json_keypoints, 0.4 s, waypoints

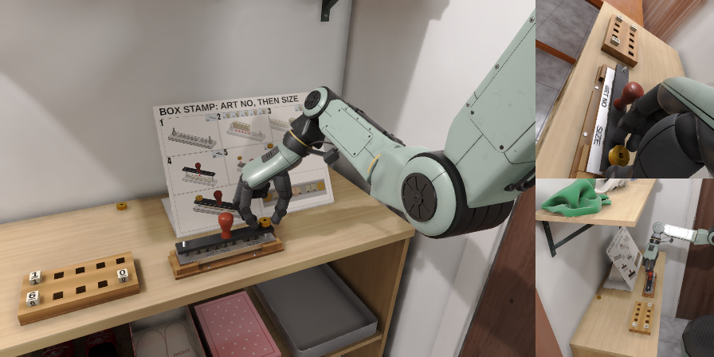R 545 247 69, 1 -2 -100, -8 100 -2, 28, tips 19 32 148, 31 80 150, 8 80 149, -14 48 80. Camera -139 291 508, 89 -6 -45, -6 -100 3
{"arm": {"points": [543.4, 249.5, 188.7, 546.6, 222.7, 69.3, 543.0, 270.8, 68.2], "thumb": [19.4, 32.4, 148.2], "index": [30.9, 79.8, 150.0], "middle": [7.7, 79.8, 149.4], "ring": [-13.6, 48.4, 79.6]}}

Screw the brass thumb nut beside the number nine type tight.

{"arm": {"points": [542.2, 248.8, 189.0, 557.8, 228.5, 69.4, 529.2, 266.1, 68.6], "thumb": [18.6, 32.2, 148.2], "index": [30.9, 79.1, 150.0], "middle": [7.6, 78.9, 149.6], "ring": [-13.6, 48.5, 78.8]}}
